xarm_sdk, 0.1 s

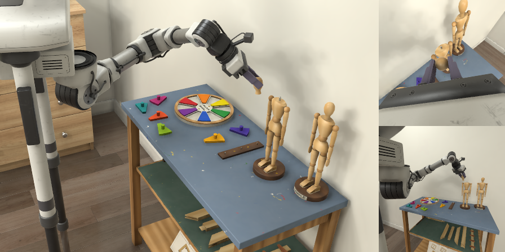R 782 -110 340, 73 -16 -67, -22 -98 0, 29. Base. Camera 280 -1339 993, 20 82 -53, 98 -21 4
arm.set_servo_cartesian([782.3, -109.8, 340.1, 179.7, -48.1, -12.3])
arm.set_gripper_position(225)
base.move(0.0, 0.0, 0.0)

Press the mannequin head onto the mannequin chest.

arm.set_servo_cartesian([782.3, -109.9, 340.0, 179.7, -48.1, -12.3])
arm.set_gripper_position(1)
base.move(-0.1, -0.2, 0.0)
